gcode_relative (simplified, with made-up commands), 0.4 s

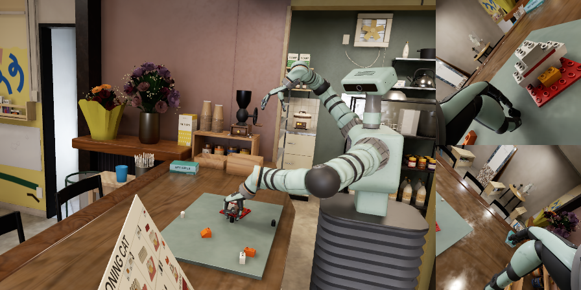R 420 -103 421, 0 0 -100, 100 0 0, 81, tips 13 -10 103, 18 89 104, 3 90 105. L 482 292 32, 0 0 -100, -100 8 0, 12, tips 13 -22 104, 12 -57 105, 5 -36 63. Base. Camera 216 1400 526, 29 -94 -19, -95 -31 6

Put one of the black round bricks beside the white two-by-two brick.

T2 G91 G1 X-0.2 Y0.4 Z-0.5 A0.0 B0.0 C0.0 S2.7
T2 M100 (thumb) 0.1 -2.6 0.0
T2 M100 (index) 1.6 5.7 0.8
